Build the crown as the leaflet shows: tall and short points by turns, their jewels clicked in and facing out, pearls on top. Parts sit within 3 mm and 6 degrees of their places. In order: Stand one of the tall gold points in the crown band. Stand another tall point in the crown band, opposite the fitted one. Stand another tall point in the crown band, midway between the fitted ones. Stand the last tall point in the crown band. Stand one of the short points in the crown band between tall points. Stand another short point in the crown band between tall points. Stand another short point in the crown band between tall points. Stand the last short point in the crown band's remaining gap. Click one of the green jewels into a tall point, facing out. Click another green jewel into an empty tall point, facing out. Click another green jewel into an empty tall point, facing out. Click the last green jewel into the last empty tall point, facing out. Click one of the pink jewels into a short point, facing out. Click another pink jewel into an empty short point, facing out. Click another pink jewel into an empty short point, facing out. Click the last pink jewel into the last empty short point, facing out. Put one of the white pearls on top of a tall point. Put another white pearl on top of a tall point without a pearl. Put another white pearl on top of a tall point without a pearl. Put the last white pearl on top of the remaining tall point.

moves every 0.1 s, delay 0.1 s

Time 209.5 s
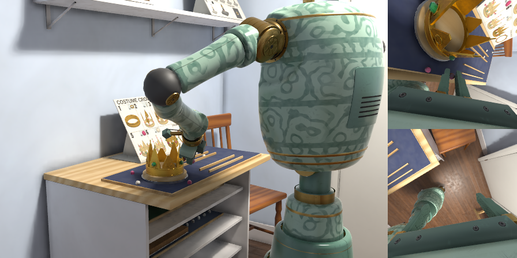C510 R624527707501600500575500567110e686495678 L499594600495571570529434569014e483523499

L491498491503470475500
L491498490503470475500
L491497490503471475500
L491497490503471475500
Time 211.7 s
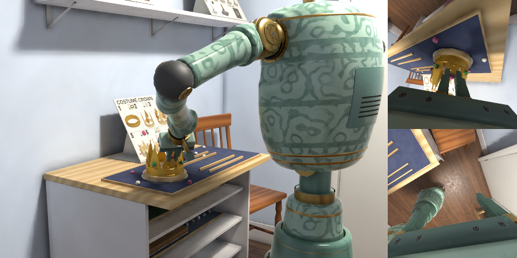C510 R624527707501600500575500567110e686495678 L484590589481571568404500473014e491519487

L499512501496500499500
L498516503495500499500
L498515506
L497510509498500500500
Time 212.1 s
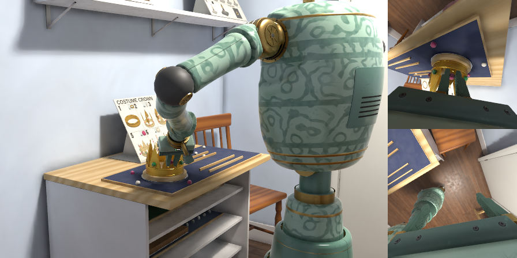C510 R624527707501600500575499567110e686495678 L483595590482575564404500473014e491523489

L498504509
L498501508
L498500507
L498499507
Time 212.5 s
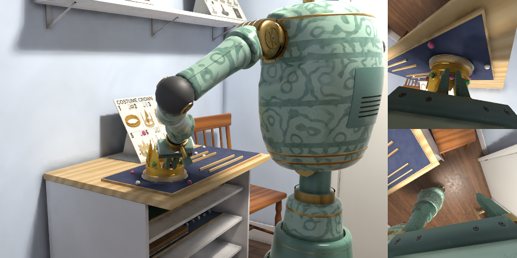C510 R624527707501600500575499567110e686495678 L482598593482576563404499473014e491528492

L497500509
L496500511
L498499508
L498500507
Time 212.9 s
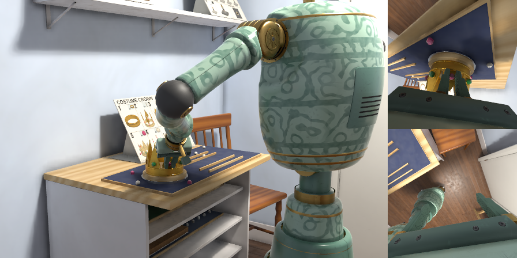C510 R625527707501600500575499567110e686495678 L481598596482576562404499473014e491530495

hold
hold
hold
hold
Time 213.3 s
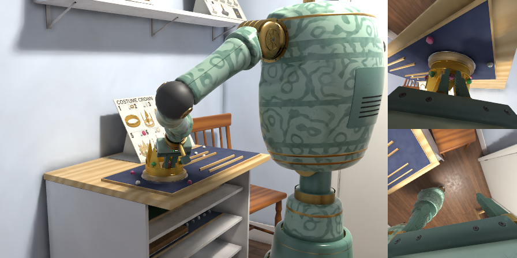C510 R625527707501600500575499567110e686495678 L481598597482576562404499473014e491531495

L500500502
L501501499
L502501495
L503501493
L503500494
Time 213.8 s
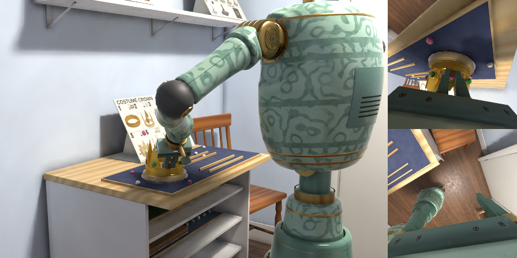C510 R625527707501600500575500566110e686496678 L481598596482576563404499473014e491530494

hold
hold
hold
hold
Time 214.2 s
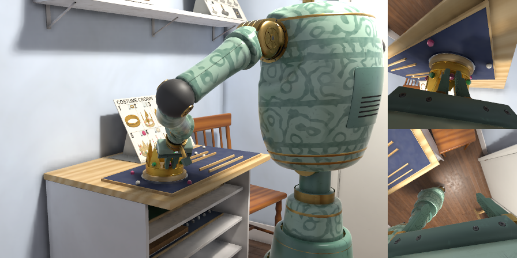C510 R624527707501600500575500567110e686495678 L482598595482575563404499473014e491530493

L500500500
L499500503499500499511
hold
L499500501500500500500
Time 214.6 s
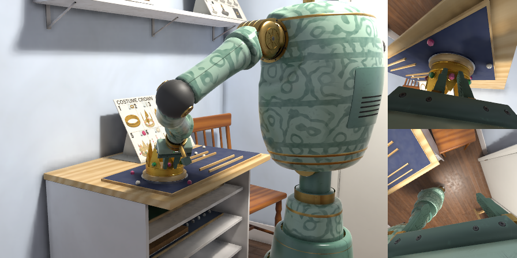C510 R624527707501600500575499567110e686495678 L481598596482576563404500473025e491530494

L500500500
L501499499
L502494495
L504489489499501502500
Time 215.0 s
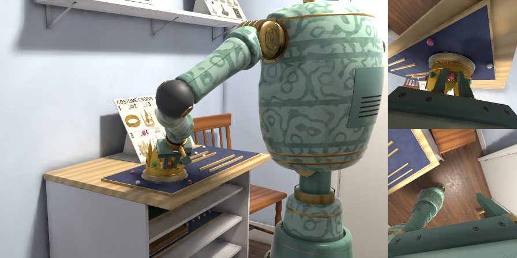C510 R624527707501600500575500567110e686495678 L482598595482576563404500473025e491530494

L507486487495506509500
L511486488490512517503
L513492493486517522500
L512497499483520524500
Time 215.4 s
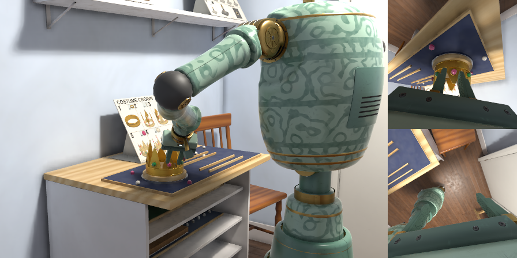C510 R624527707501600500575499567110e686495678 L485592590476579557403480486028e490525491

L511500502481521524500
L511501502480521523500
L511502502479521522500
L511502503478521521500
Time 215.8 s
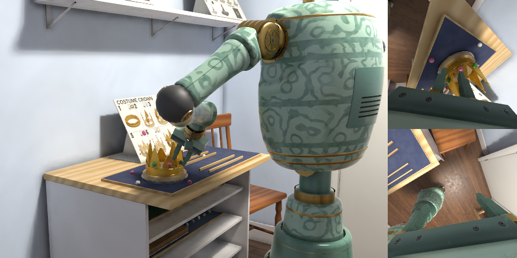C510 R624527707501600500575499567110e686496678 L490592591463582543418449526028e491533497

L511502503477521520500
L510502503476521520500
L510503502475520518500e508524530
L511503502474520517500
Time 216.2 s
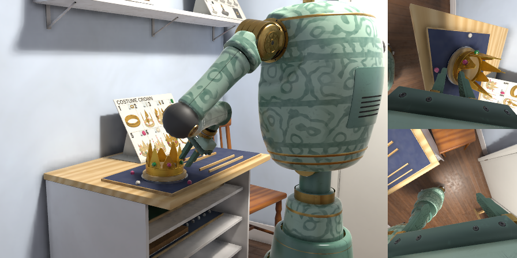C510 R624527707501600500575499567110e686495678 L495593592449581528450445568028e494545508

L511503502473520516500
L511504502473519515500
L510504503474518513500
L509505502476516511500
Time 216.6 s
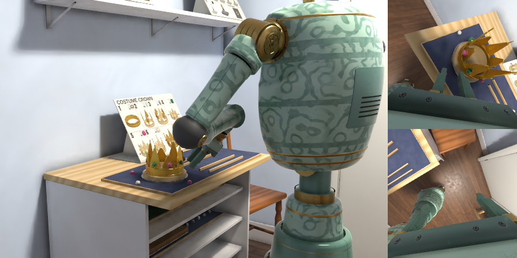C510 R624527707501600500575499567110e686495678 L500595593437576513486472595028e500555520

L506508502480513508500
L503511501484509506500
L499511500491505503500
L497510500
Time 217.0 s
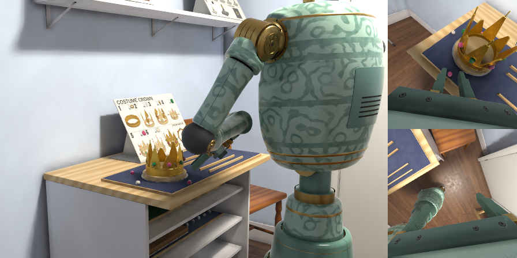C510 R624527707501600500575499567110e686495678 L502599594430571504505499600028e506560528

L497506500500500500500
hold
hold
hold
hold
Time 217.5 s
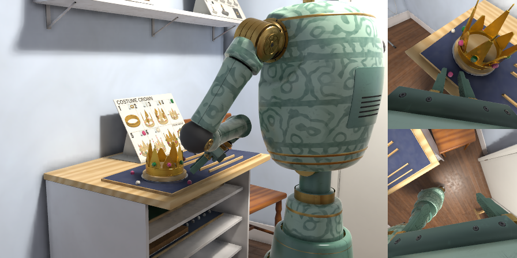C510 R625527707501600500575500567110e686495678 L501601594429571504505500600028e504560529

L498503499
L497506499501500500500
L495510500
L494513500e490494505
